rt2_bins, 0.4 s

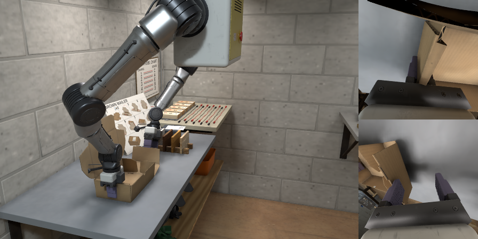R 357 -255 81, 0 42 -91, 1 -91 -42, 72. L 354 123 28, 0 0 -100, 1 -100 0, 9. Base. Camera -247 1085 639, 31 -91 -27, -95 -32 -1

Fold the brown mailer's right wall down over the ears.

0 127 188 145 181 129 128 58 128 128 128 128 128 128 255 128 128 128
